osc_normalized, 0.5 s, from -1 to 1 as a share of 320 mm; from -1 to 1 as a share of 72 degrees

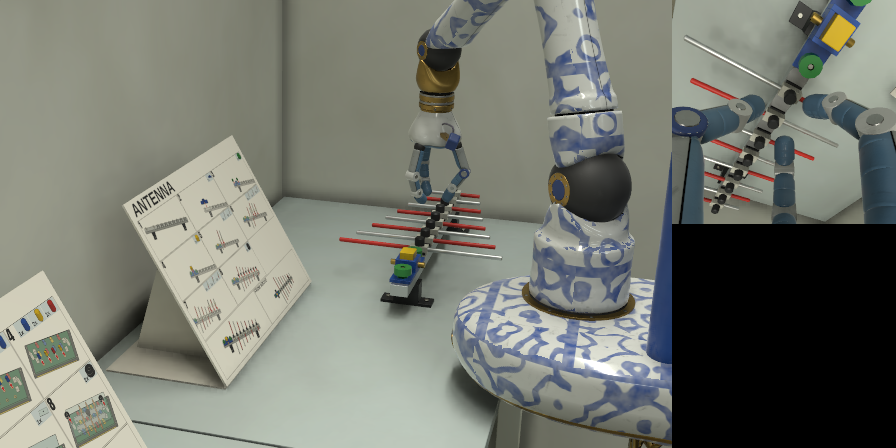R 330 -286 182, 0 -1 -100, 100 -1 0, 35, tips 0 -26 146, 22 13 147, -22 13 146. Base. Camera 33 1409 713, 25 -91 -33, -96 -27 2

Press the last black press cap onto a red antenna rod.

[-0.040, 0.043, 0.092, 0.000, 0.000, 0.000, 0.50, 0.000, 0.000, 0.000, 0.000, 0.000, 0.000, 0.000, 0.000, 0.000, 0.000, 0.000, 0.000]
